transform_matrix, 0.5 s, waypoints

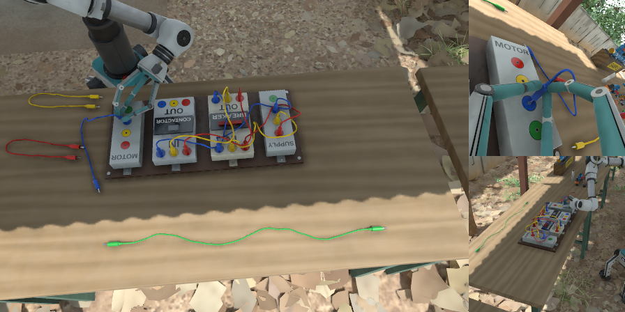R 627 -326 85, 3 -93 -36, -97 -11 20, 7, tips 0 -15 199, 6 4 198, -6 4 198. Base. Camera 1236 -495 876, -30 32 -90, 76 65 -2
matrix: 0.224 -0.974 0.027 0.627 -0.345 -0.105 -0.933 -0.326 0.911 0.200 -0.360 0.085; gripper: 0.007; thumb: 0.000 -0.015 0.199; index: 0.006 0.004 0.198; middle: -0.006 0.004 0.198
base: 0.000 0.000 0.000

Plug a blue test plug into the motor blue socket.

matrix: 0.229 -0.973 0.021 0.627 -0.353 -0.103 -0.930 -0.311 0.907 0.206 -0.367 0.083; gripper: 0.002; thumb: 0.000 0.005 0.192; index: -0.005 -0.011 0.191; middle: 0.001 -0.008 0.194
base: -0.001 0.000 0.000
